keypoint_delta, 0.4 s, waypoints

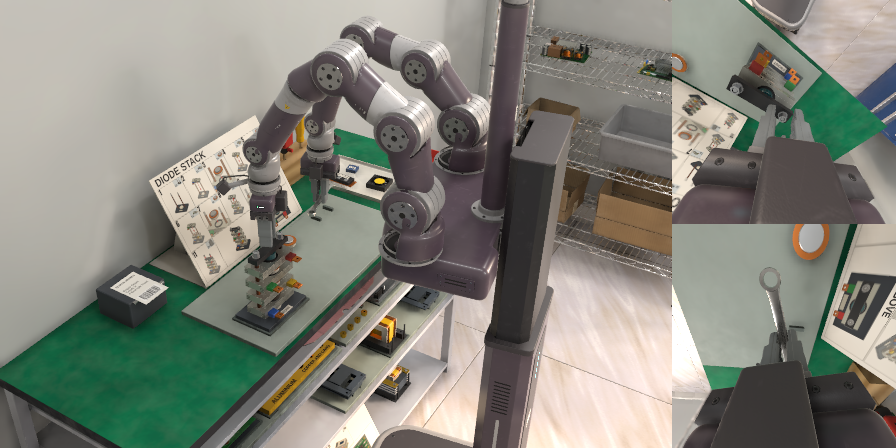R -44 1217 1977, 0 100 -1, -96 0 28, 13. L -153 1074 1577, 0 100 0, -13 0 -99, 25. Base. Camera 1324, 0 55 83, 100 0 0

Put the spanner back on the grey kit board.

R505559558484500499513500503 L500500500500500499500500499 B501500500
